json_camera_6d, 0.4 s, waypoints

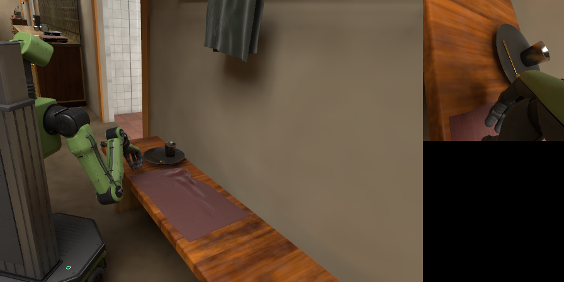R -400 135 1546, 22 96 17, 27 -23 93, 12, tips 15 33 124, 21 60 126, 4 60 125, -12 61 121. Camera 796, 7 -93 -37
{"arm": {"position": [-0.400, 0.135, 1.546], "rotation": [-0.936, 0.164, 0.311, 0.270, -0.231, 0.935], "gripper": 0.012, "thumb": [0.015, 0.033, 0.124], "index": [0.021, 0.060, 0.126], "middle": [0.004, 0.060, 0.125], "ring": [-0.012, 0.061, 0.121]}}

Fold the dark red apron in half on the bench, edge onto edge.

{"arm": {"position": [-0.396, 0.125, 1.550], "rotation": [-0.921, 0.376, 0.102, 0.027, -0.199, 0.980], "gripper": 0.013, "thumb": [0.015, 0.033, 0.124], "index": [0.021, 0.060, 0.125], "middle": [0.004, 0.060, 0.125], "ring": [-0.012, 0.061, 0.121]}}
